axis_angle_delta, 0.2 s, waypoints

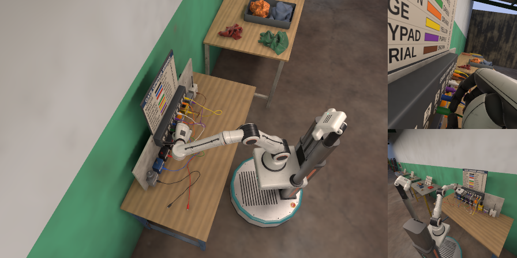R 727 -186 241, 31 -46 -83, -43 -85 31, 0, tips 23 55 155, 29 77 157, 9 62 93, -14 58 82, -31 59 75. Base. Camera 560 721 1819, 2 -50 -87, -100 5 -5

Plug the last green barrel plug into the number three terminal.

position: 1.0 -0.2 0.2; rotation: -0.41 0.03 0.91 0.6; gripper: 0.0; thumb: 0.4 1.5 -0.8; index: 0.1 -1.5 -0.9; middle: 0.0 0.1 -0.3; ring: 0.0 0.1 -0.2; little: 0.0 0.1 -0.2
base: 0.0 0.0 0.0
